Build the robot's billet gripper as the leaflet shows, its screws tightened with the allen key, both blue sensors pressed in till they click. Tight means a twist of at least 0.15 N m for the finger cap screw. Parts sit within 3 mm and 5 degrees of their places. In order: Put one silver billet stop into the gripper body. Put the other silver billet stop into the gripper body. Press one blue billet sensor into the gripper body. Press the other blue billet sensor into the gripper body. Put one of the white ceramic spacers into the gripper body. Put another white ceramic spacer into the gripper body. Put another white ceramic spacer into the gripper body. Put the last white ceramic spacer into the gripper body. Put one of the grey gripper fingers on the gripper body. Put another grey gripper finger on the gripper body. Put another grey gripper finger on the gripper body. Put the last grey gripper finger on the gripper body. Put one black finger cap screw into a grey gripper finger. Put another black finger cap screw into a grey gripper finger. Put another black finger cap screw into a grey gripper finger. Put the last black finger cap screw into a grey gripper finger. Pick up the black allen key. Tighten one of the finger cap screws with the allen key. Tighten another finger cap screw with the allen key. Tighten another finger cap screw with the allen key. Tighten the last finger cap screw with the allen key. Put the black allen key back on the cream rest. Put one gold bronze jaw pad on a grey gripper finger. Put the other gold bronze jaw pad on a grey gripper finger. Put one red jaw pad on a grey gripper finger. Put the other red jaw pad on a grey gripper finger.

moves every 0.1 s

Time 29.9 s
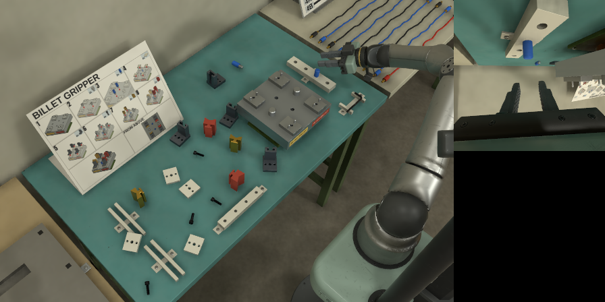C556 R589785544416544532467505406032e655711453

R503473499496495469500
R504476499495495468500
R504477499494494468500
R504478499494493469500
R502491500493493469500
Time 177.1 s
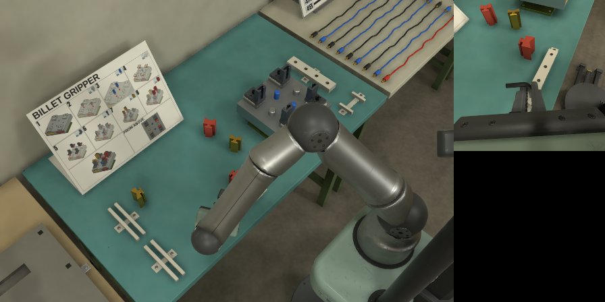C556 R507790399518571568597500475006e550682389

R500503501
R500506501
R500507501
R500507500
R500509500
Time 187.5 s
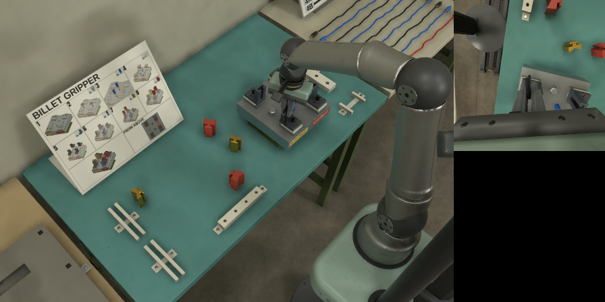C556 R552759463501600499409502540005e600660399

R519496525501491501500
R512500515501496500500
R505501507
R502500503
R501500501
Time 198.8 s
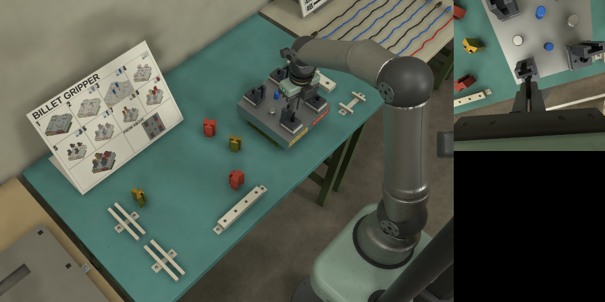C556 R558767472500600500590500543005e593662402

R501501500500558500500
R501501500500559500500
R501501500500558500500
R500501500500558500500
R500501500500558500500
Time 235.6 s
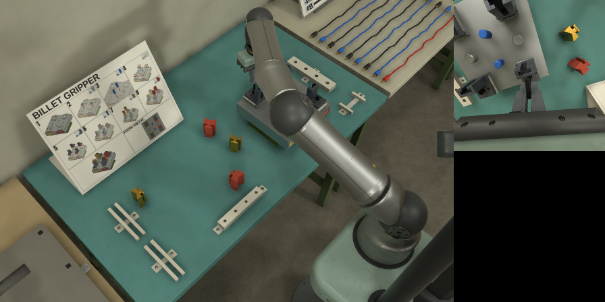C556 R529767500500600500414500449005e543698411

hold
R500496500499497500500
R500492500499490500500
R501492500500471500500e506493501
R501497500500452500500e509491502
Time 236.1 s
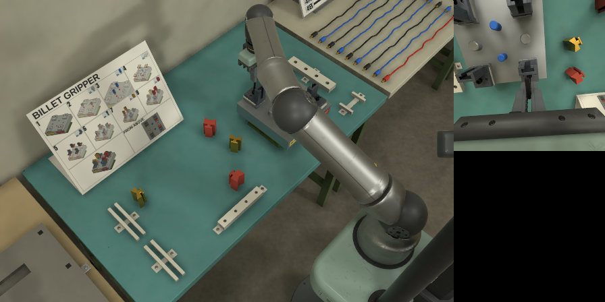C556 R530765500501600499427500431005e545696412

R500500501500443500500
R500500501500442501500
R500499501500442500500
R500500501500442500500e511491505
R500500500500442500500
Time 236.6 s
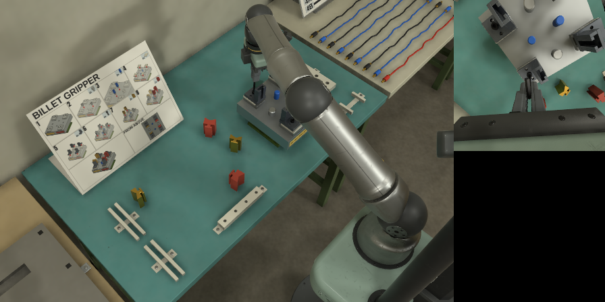C556 R530765501501600500539500408005e552690414

R500500500500442500500
R500499500500443500500
R500500501500442500500
R499500501500442500500
R499500500500442500500e510495506
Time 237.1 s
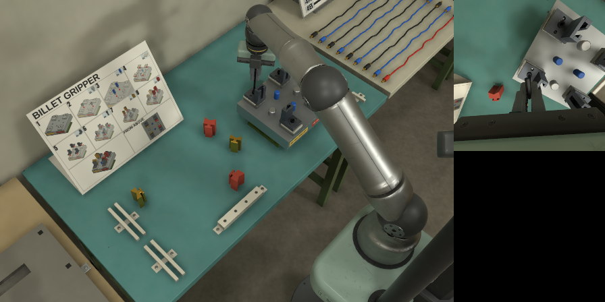C556 R529765501500600500600500495005e560685418

R499500500500442500500
R500500499500442499500
R500499500500442500500
R500499500500442500500
R500500500500442500500
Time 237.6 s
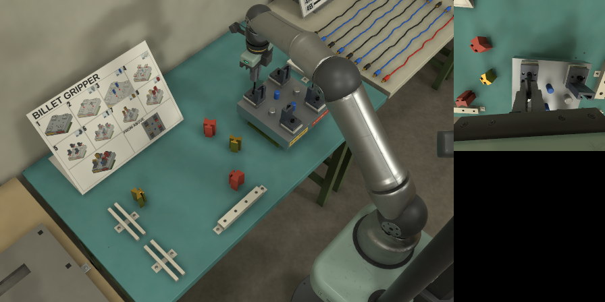C556 R529765501500600500549500587005e566682421

R499500499500442500500
R500500499500442500500e509498505
R500500500500442500500
R500500500500442500500
R501500500500443500500
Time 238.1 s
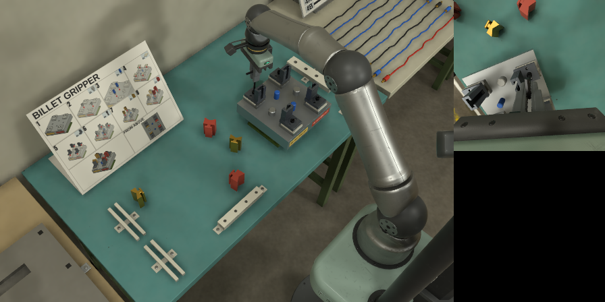C556 R529765500499600499443500582005e573681425

R500500499500448500500
R500501499500456500500
R500502500500474500500
R500503500
R499505500
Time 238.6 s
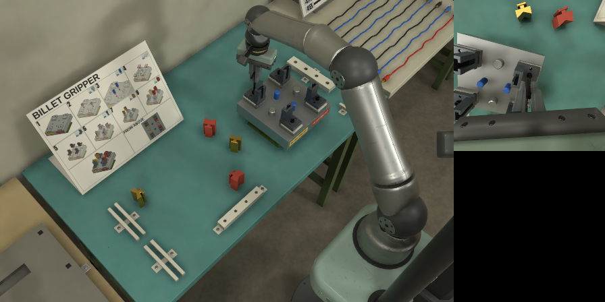C556 R529766500500600499409500542005e576681428

R500505500
R500504500
hold
hold
R500501500500522500500
R500501500500545500500
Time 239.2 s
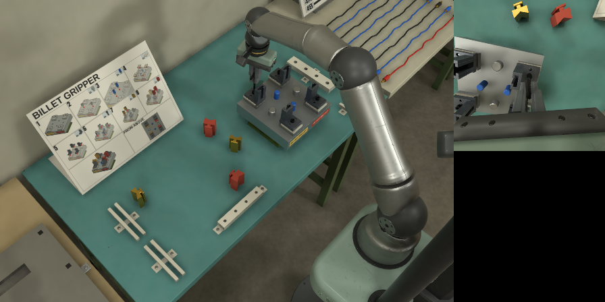C556 R529767500500600499416500554005e575681428

R500501500500555500500e487501491
R500501500500557500500
R500501500500558500500
R500501500500558500500
R500501500499558499500
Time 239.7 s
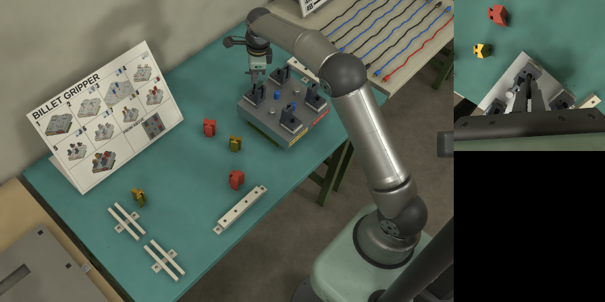C556 R529767501499600501509499600005e569682423

R500501501499559499500
R501501500500559500500e485505492
R501501500500558500500
R501501500500558500500
R501501500499558500500
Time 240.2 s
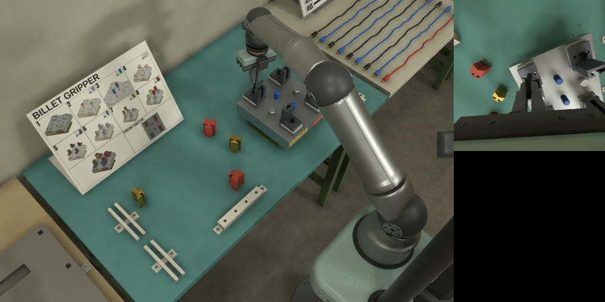C556 R529767501500600501594500535005e562684419

R501501500500558500500
R501501500500558499500e483509493
R501501499500558499500
R500501499500558500500
R501501499500558500500
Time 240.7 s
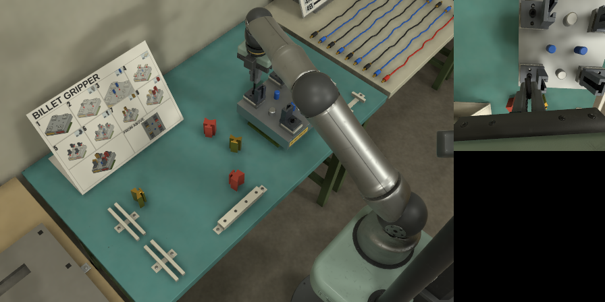C556 R530767501500600501573500431005e554688416

R500501499499558500500
R500501499499558500500e484513495
R500501499500558500500
R500501499500558499500
R500501499500558500500
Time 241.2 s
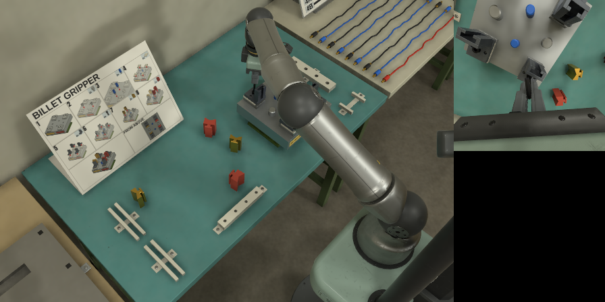C556 R530767500500600500470500405005e547694413

R500501499500557500500
R500501499499552500500e488514497
R500501500499532499500
R500501499500511499500
hold
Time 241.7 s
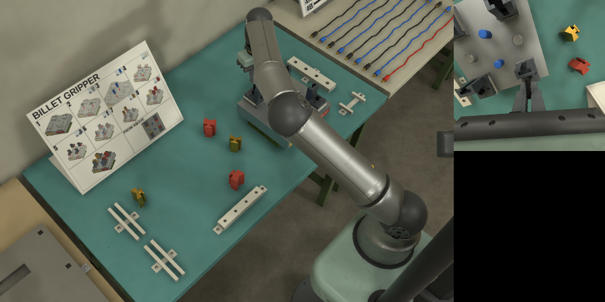C556 R529767500500600500414500449005e542699411

hold
R500496500499496500500
R500492500499490500500
R500492500499471500500
R501498500500452500500
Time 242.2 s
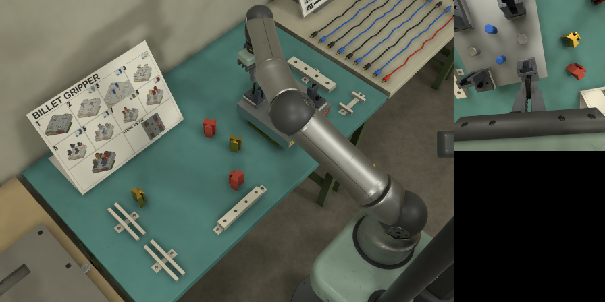C556 R529765500500600499427500431005e544697412

R501500501500444500500
R500500501500442500500
R500500501500442500500e511490504
R500499500500442500500
R499500500500442500500
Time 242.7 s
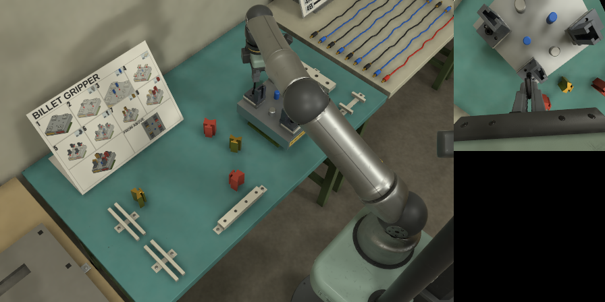C556 R530765500501600500528500404005e551690414

R500500501500442500500
R500500501500442500500e512492506
R500499500500442500500
R500499500500442500500
R500500500500442500500
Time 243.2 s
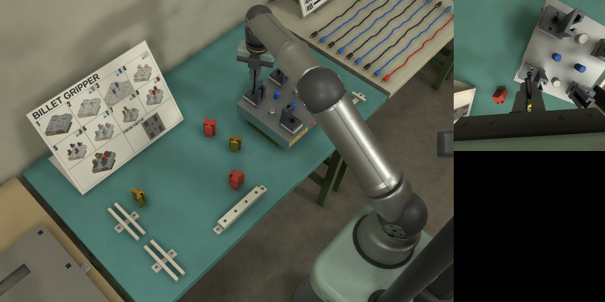C556 R529765501500600501599500483005e559685417

R499500501500442500500
R499500500500442499500e510496506
R500500500500441500500
R499500499500442500500
R500500500500442500500
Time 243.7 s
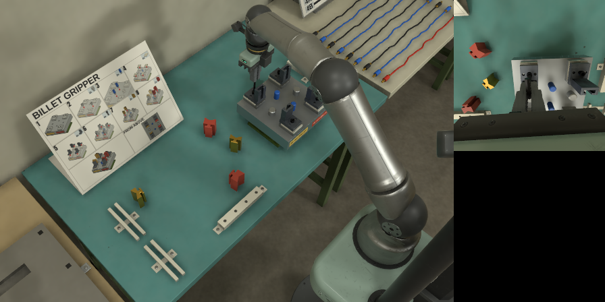C556 R529765501500600500558500581005e566682421

R499500499500442500500
R500500499500442500500
R500500499500442500500e509498506
R500500500500442500500
R500500500500443500500
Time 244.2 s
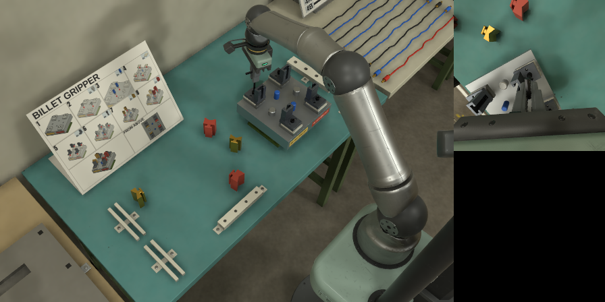C556 R529765500499600500452500588005e572681425

R501500500500448500500
R500500499500456500500
R500501499500474500500
R500503500
R500505500
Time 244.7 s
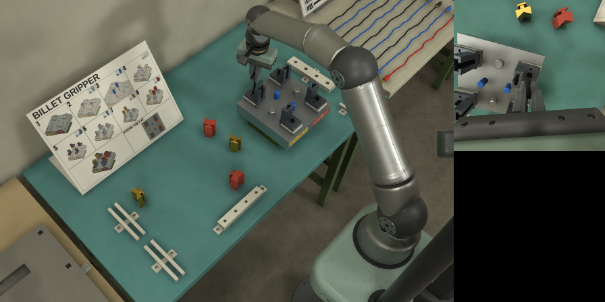C556 R529766500500600499409500542005e576680428

R500506500
R500504500500500500500
hold
hold
R500501500500523500500
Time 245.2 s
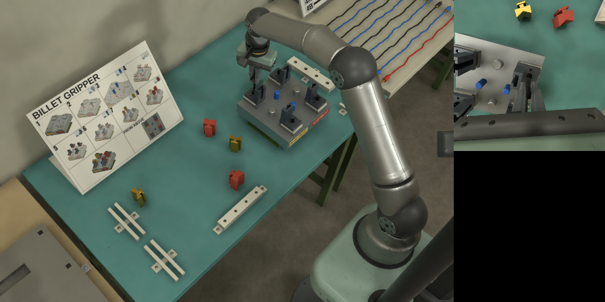C556 R529767500500600499409500542005e576681428

R500501500500546500500
R500501500500555500500e486502491
R500501500500557500500
R500501500500558499500
R500501501499558499500
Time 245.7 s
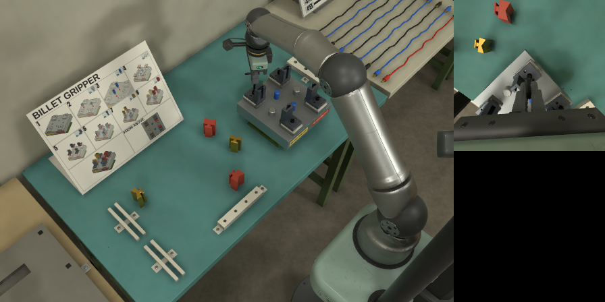C556 R529767500499600500498500600005e570681424

R500501501499558500500
R501501500500558500500
R501501500500558500500
R501501500500558499500e484506492
R501501500499558499500
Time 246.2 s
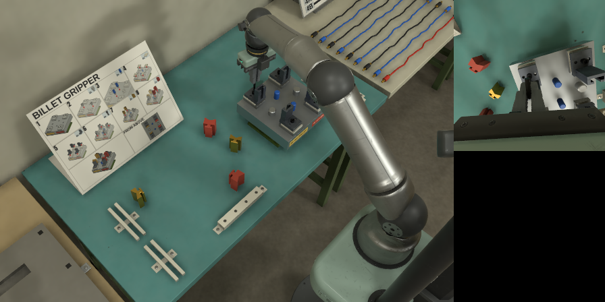C556 R529768501500600501589500546005e563684420

R501501500500558500500
R501501500500558500500
R501501499500559500500e484509493
R501501499499558499500
R500501499499558499500
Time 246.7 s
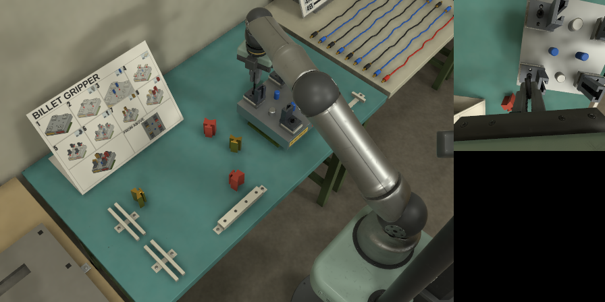C556 R529768501500600500580500440005e555688416

R500501499500558500500
R501501499500558500500
R501501499500558500500e485512494
R500501499499558499500
R500501499500558499500
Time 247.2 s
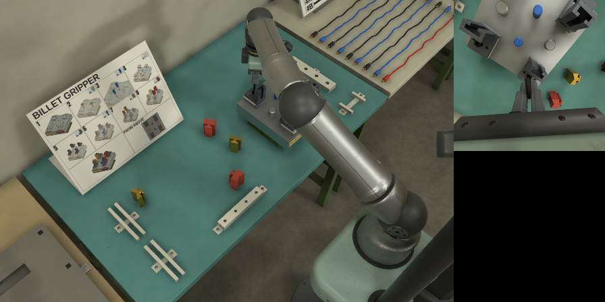C556 R529768500500600499481500402005e548693413

R500501499500558500500
R500501499500558500500e486514496
R500501499499553499500
R500501499500532499500
R500501499500511500500
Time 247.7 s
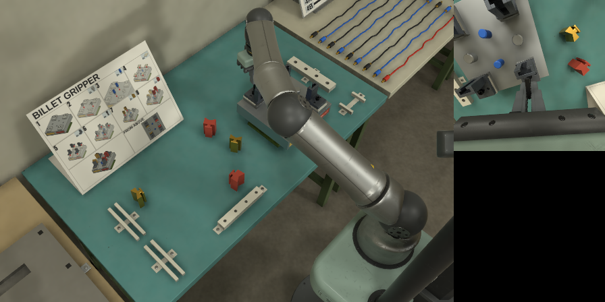C556 R529768500500600500414500449005e542699411

hold
hold
R500496500499496500500
R500492500499490500500
R501492500500471500500
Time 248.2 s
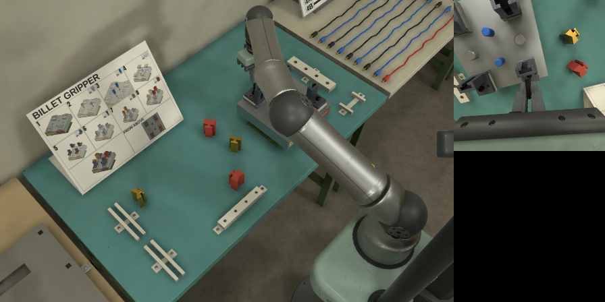C556 R529766500500600499421500439005e543698411

R501498500500452500500
R500500501500444500500e510490504
R500500501500442500500
R500500500500442500500
R500499500500442500500
